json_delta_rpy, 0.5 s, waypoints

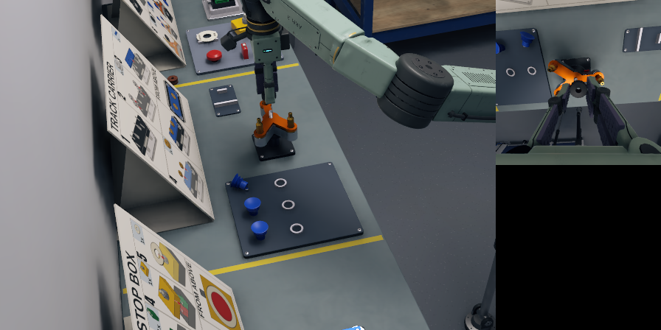R 711 -196 137, 0 0 -100, -10 -100 0, 28. Camera 929 915 923, -11 -75 -66, -97 21 -8

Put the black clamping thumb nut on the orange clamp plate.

{"arm": {"position": {"x": 0.2, "y": 6.5, "z": -7.7}, "rotation": {"roll": 0.5, "pitch": -0.2, "yaw": 2.3}, "grip": 0.01}}
